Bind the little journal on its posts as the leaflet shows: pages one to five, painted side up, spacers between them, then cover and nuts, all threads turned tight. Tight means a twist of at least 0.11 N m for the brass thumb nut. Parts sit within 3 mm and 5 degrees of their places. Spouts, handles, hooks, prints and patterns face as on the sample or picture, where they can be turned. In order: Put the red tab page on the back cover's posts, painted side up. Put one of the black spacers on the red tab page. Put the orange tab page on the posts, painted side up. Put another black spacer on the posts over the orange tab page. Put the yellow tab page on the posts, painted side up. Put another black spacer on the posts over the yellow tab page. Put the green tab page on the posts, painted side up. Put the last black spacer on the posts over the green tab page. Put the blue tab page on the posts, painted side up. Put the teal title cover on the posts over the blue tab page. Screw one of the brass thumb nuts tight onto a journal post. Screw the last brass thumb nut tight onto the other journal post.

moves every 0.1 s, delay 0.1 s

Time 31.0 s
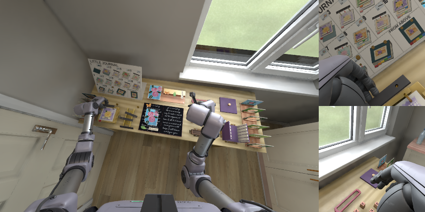C568 R561642310492590542598500518096t515488623i526605624m505606625r484606622l460602603e543649219 L391704333500600503482503402015t515469624i522438625m505439625r488458556l472461551e411639233

hold
L500501499
L500503498499502499500
L500504497498503499500
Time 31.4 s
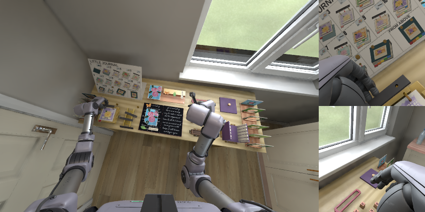C568 R561642309492590542598500518096t515488623i526605624m505606625r484606622l460602603e543649219 L391705332501600503482503402015t515469624i522438625m505439625r488458556l472461551e411639233

L500504497497502499500
L501505496497502499500
L500504498
L499503499500501499500
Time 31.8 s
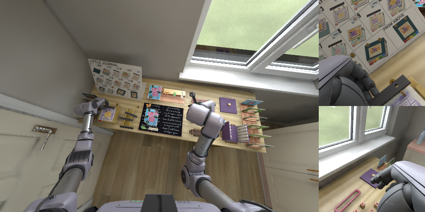C568 R561642309492590542598500518096t515488623i526605624m505606625r484606622l460602603e543649219 L391707331502600499478500402015t515469624i522438625m505439625r488458556l472461551e411639235

L500503500
hold
L501502500
L500503500
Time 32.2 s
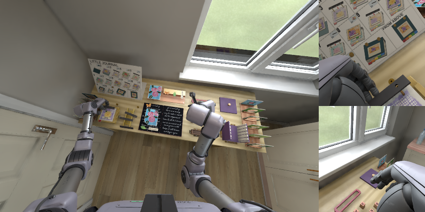C568 R561642309492590542598500518096t515488623i526605624m505606625r484606622l460602603e543649219 L391708331503600499478500403015t515469624i522438625m505439625r488458556l472461551e411638235

L500504500
L500505500
L500506500
L500506500
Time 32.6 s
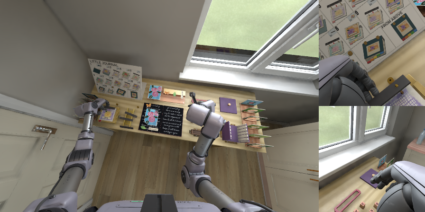C568 R561642309492590542598500518096t515488623i526605624m505606625r484606622l460602603e543649219 L391710331503600499478500403015t515469624i522438625m505439625r488458556l472461551e411638236

L500506500
L500505500
L500505500
L500506500
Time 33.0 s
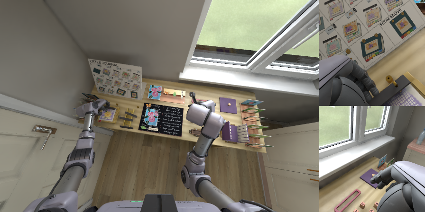C568 R561642309492590542598500518096t515488623i526605624m505606625r484606622l460602603e543649219 L391712331503600499478500403015t515469624i522438625m505439625r488458556l472461551e412638237

L500506500
L500505500
hold
L500501500
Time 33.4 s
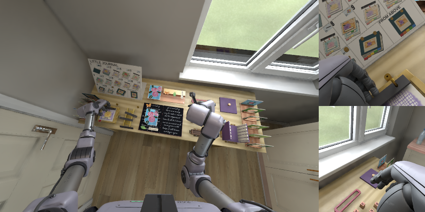C568 R561642309492590542598500518096t515488623i526605624m505606625r484606622l460602603e543649219 L391714331503600499478500403015t515469624i522438625m505439625r488458556l472461551e413638239

hold
hold
Lt501494498i500502499m500503499r500499500l500499500
Lt500499500i500501500m500501500r500499500l500499500
Lt500501500i500499500m500499500r500501500l500501500
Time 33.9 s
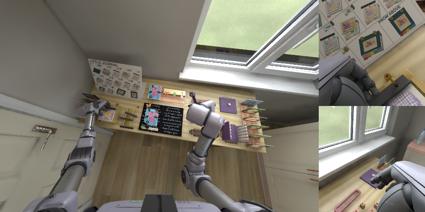C568 R561642309492590542598500518096t515488623i526605624m505606625r484606622l460602603e543649219 L391714331503600499478500403015t515469624i522438625m505439625r488457556l472460551e413638239

Lr500501500l500501500
Lt500501500i500499500m500499500
Li500499500m500499500
Lt500503500i500497500m500497500
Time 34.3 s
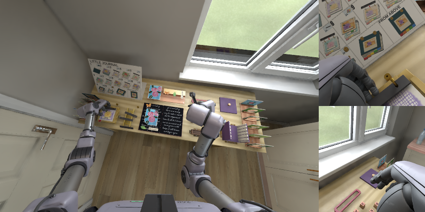C568 R561642309492590542598500518096t515488623i526605624m505606625r484606622l460602603e543649219 L391714331503600499478500403018t515471624i522437625m505438625r488458556l472461551e413638239

hold
Lt500502500m500496500r500501503l500501503
Li500499500r500501505l500501505
L500495500r500500507l500502505
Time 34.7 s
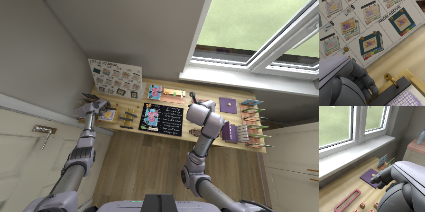C568 R561642309492590542598500518096t515488623i526605624m505606625r484606622l460602603e543649219 L391714331503600499478500403024t515473624i522434625m505434625r488459557l473462553e413638239

L500479500r500501506l500501505
L498465501500500502500t500497500i500502500m500503500r500501506l500500504
L494464504502500508500t500495500i500504500m500505500
L490469506503500513500m500505500r500500502
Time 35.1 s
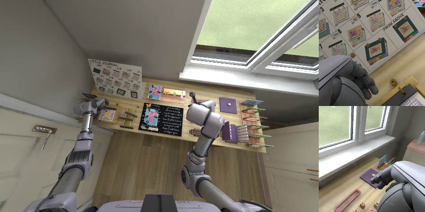C568 R561642309492590542598500518096t515488623i526605624m505606625r484606622l460602603e543649219 L390704331500600500478500403022t515472624i522435625m505434625r489460565l473463559e411638235

L487475508504499515500t500497499i500501500m500502499
L484480509505499516500t500501500m500501500
L481484510505500517500t500499500i500501500m500501500
L479488510505500517500t501495499i500503499m500503499r500500498l500500499
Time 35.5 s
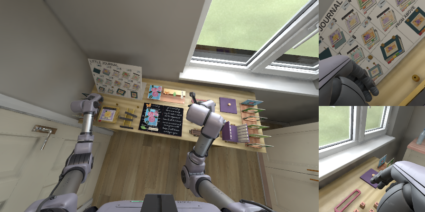C568 R561642309492590542598500518096t515488623i526605624m505606625r484606622l460602603e543649219 L383694335477597506479501402016t515469624i522437625m505438625r489460566l473462559e411640232

L477491511505500517500t501490498i500505499m500505498r500500497l500500497
L475495511505500517500t500500501i500501500m500499500r500500501l500501500
L472499512505500517500t499504501i500499501r500500501l500500501
L475501511504499515500m500497501
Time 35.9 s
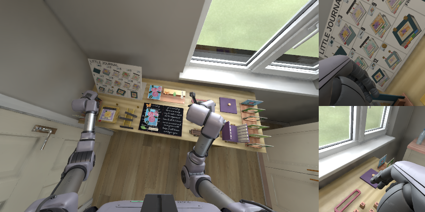C568 R561642309492590542598500518096t515488623i526605624m505606625r484606622l460602603e543649219 L371690340454588513478503402009t515464624i522440625m505440624r489460565l473463558e413640234

L486501506503500509500
L496501501501500503500
hold
hold
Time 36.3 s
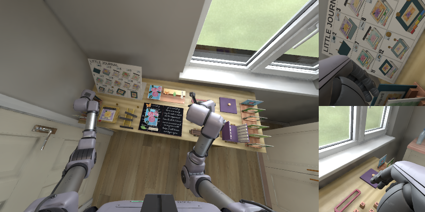C568 R561642309492590542598500518096t515488623i526605624m505606625r484606622l460602603e543649219 L365690342444582515478503402014t515468624i522438625m505439625r489460566l473462559e414639237

L494508502
L488517502
L486520503
L487518503t500498500i500502500m500501500
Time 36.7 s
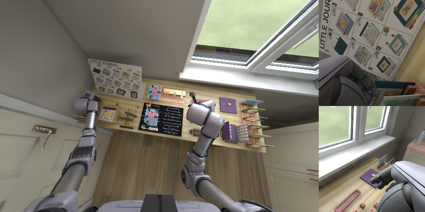C568 R561642310492590542598500518096t515488623i526605624m505606625r484606622l460602603e543649219 L362695343444582515478503402014t515468624i522438625m505439625r489460566l473462559e414638240

L492511502t500495500i499505500m500504500
Li499505500
L500501500t500495500i499506500m500504500
Lt500496500i499506500m500504500
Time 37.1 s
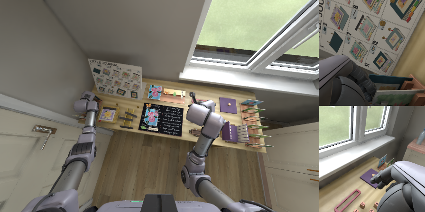C568 R561642309492590542598500518096t515488623i526605624m505606625r484606622l460602603e543649219 L359699343444582515478503402006t515464624i521443626m505442625r489460566l473462559e414636244

Lt500496500i499506499m500504500
L500496500t500496500i500504499m500504500
L501479499t501500500i500502499m500505500
L502459497t501492497i500505498m500502498
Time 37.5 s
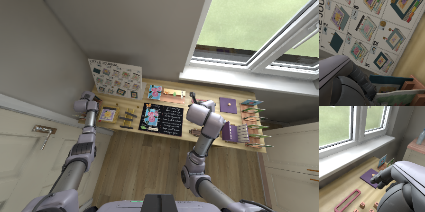C568 R561642309492590542598500518096t515488623i526605624m505606625r484606622l460602603e543649219 L360697343444582515478503402000t514462625i521447626m505446625r489460566l473462559e414636244

L508451496t502484494i499509497m500505497r500500497l500500497
L514450495500500499500t503477490i499512495m500507495
L518452493499498497500t503479491r500500497
L518455490499494494500i499512495m500508496r500500497l500500498
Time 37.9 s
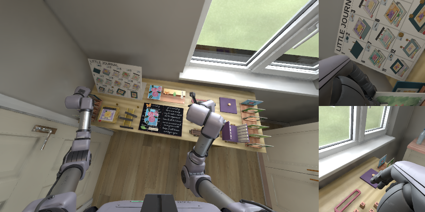C568 R561642309492590542598500518096t515488623i526605624m505606625r484606622l460602603e543649219 L364676342445582515479504402000t514459624i521448625m505447624r489460563l473462557e409637235

L515472486498488489500l500500498
L510492483496483483500r500500497l500500498
L507502482496480481500
L505504482496480481500i499513495r500499497l500499498
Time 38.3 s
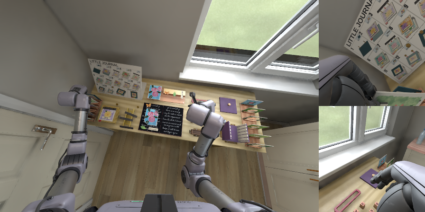C568 R561642309492590542598500518096t515488623i526605624m505606625r484606622l460602603e543649219 L370667335460591503499502400000t515459624i521448626m505447624r489460560l473462555e406637232

L505506482496480480500
L504506483496480481500
L503507484496481481500r500499498l500499498
L503508484497481481500
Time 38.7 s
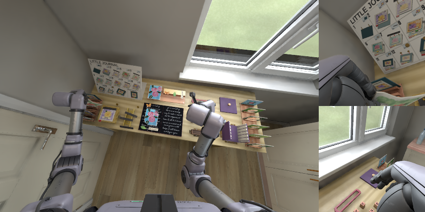C568 R561642309492590542598500518096t515488623i526605624m505606625r484606622l460602603e543649219 L374670327489599490528493404000t514459624i521448626m505447624r488459558l473461553e402635230

L503509484497480481500
L503509485496480481500
L502509486496481480500
L501509486497481480500
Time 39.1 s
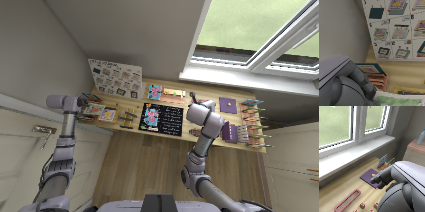C568 R561642309492590542598500518096t515488623i526605624m505606625r484606622l460602603e543649219 L376674320521597486551477417000t514459624i521448626m505447624r488458556l472461551e396632227

L502510487497480481500
L502511487496480481500
L502512488496480481500
L501512488496481481500
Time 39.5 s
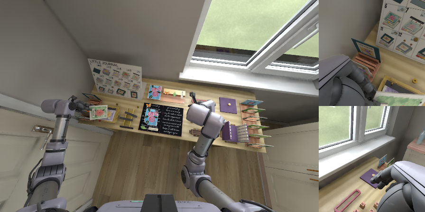C568 R561642309492590542598500518096t515488623i526605624m505606625r484606622l460602603e543649219 L378678314552585492563456436000t514459624i521448626m505447624r488458556l472461551e389628222

L501512489497481481500
L501513490497480481500
L501513490497480481500
L501514490496480481500
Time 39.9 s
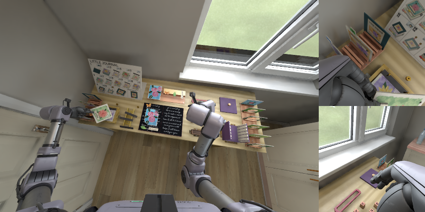C568 R561642309492590542598500518096t515488623i526605624m505606625r484606622l460602603e543649219 L380683310574567508563435458000t514459624i521448626m505447624r488458556l472461551e385625217

L501514491496481481500
L502514492497481481500
L502515492497481481500
L501515493496481482500
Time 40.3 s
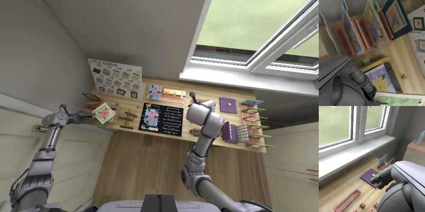C568 R561642309492590542598500518096t515488623i526605624m505606625r484606622l460602603e543649219 L381688307585544529551416478000t514459624i521448626m505447624r488458556l472461551e383623213

L502516494496480481500
L502516495497480481500
L502516496497481481500
L501517496496481482500
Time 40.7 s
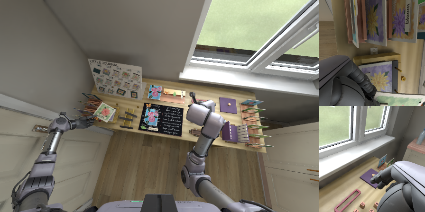C568 R561642309492590542598500518096t515488623i526605624m505606625r484606622l460602603e543649219 L382694306582521552528404495000t514459624i521448626m505447624r488458556l472461551e384624211

L497520498496482483500
L492522499497485486500
L494514500499491491500
L498505500
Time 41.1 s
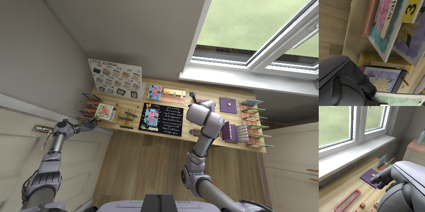C568 R561642310492590542598500518096t515488623i526605624m505606625r484606622l460602603e543649219 L379702306570506571504400504000t514459624i521448626m505447624r488458556l472461551e387628214

hold
hold
L500502500495500500500
L501505500490500500500
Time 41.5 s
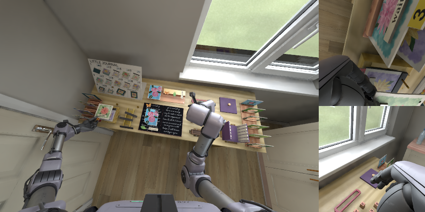C568 R561642309492590542598500518096t515488623i526605624m505606625r484606622l460602603e543649219 L379702306570506572503400505000t514459624i521448626m505447624r488458556l472461551e388628216

L502506501489500500500
L501506501490499500500
L500505500494499500500
L500504500497500500500
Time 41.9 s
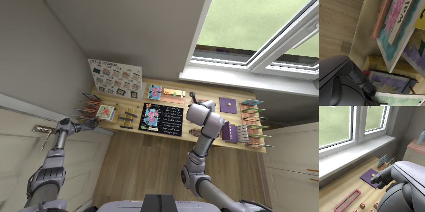C568 R561642309492590542598500518096t515488623i526605624m505606625r484606622l460602603e543649219 L380705306569516571503402519000t514459624i521448626m505447624r488458556l472461551e390629218

L501504500t503481492i499514494r500499500l500499499
L501503500
hold
L499502499500499500500
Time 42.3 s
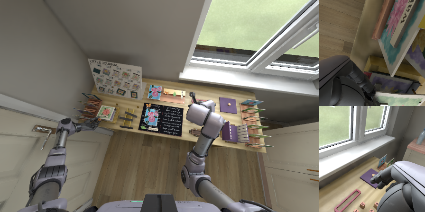C568 R561642309492590542598500518096t515488623i526605624m505606625r484606622l460602603e543649219 L380707306569517570503402521000t514459624i521448626m505447624r488457556l472460550e391629220

L499502500500500500500
L500502500
L499501501500502500500
L498502501500502500500
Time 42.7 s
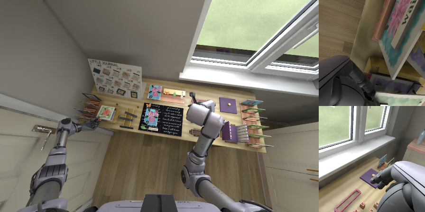C568 R561642309492590542598500518096t515488623i526605624m505606625r484606622l460602603e543649219 L380708306570517570503402521000t514459624i521448626m505447624r488457556l472460550e391630221

L500501502498501500500
L502500501496499501500
L502501501495498501500
L501503499495498501500
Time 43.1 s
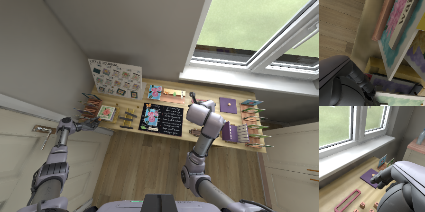C568 R561642309492590542598500518096t515488623i526605624m505606625r484606622l460602603e543649219 L380708306570520569504403524000t514459624i521448626m505447624r488457556l472460550e392630223

L500502500
L500501500499501500500
L500500501
hold
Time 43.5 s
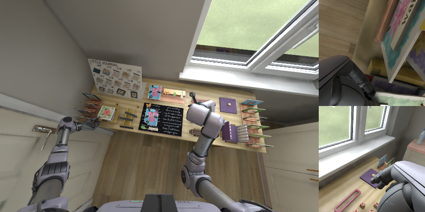C568 R561642309492590542598500518096t515488623i526605624m505606625r484606622l460602603e543649219 L380709306569523568504404528000t514459624i521448626m505447624r488457556l472460550e392630223

hold
Lt502485495i499511496m500506498
Lt501495498i500504498m500502499
Lt500501500i500499500m500499500
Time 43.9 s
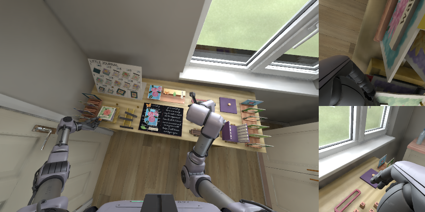C568 R561642309492590542598500518096t515488623i526605624m505606625r484606622l460602603e543649219 L380709306569523568504404528000t514460624i521448626m505447625r488457556l472460550e392630224

hold
Li500499500m500499500
Lt500500499i500499500m500499500
Lt500502500i500498500m500497500
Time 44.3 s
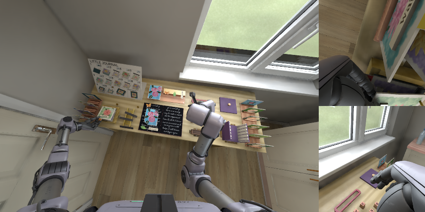C568 R561642309492590542598500518096t515488623i526605624m505606625r484606622l460602603e543649219 L380709306569523568504404528001t514462624i521446626m505445625r488457556l472460550e392630224

Li500498500
Lm500499500
L500499500i500497500r500502504l500502504
L500498499t501500500r500503506l501503505
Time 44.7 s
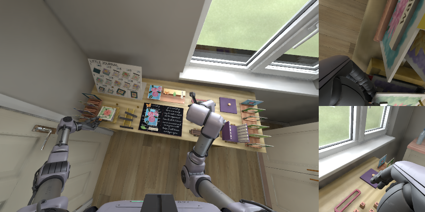C568 R561642309492590542598500518096t515488623i526605624m505606625r484606622l460602603e543649219 L380709306569523568504404528005t514463624i521444626m505443625r488457556l472460550e392630224

L499499494r500503507l501502506
L498502489r500501506l500501505
L498503486m500499500l500500504
L498503488
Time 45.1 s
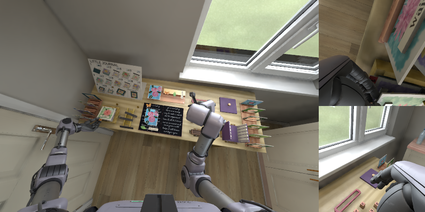C568 R561642309492590542598500518096t515488623i526605624m505606625r484606622l460602603e543649219 L379709303569523568504404528006t515463624i521442626m505443625r489460564l473462557e391630221

L497506489r500500501
L498510491
L499512492
L499511493
